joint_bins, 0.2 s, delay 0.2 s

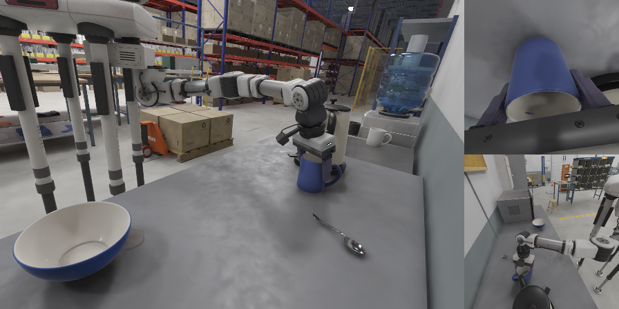R joints 18 101 96 55 97 92 88, 777 -452 59, 32 11 -94, -34 94 0, 79. Torso joints 606. Camera 452 -1009 321, 14 92 -37, 99 -11 8

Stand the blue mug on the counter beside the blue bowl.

130 132 127 123 126 131 132 160 128
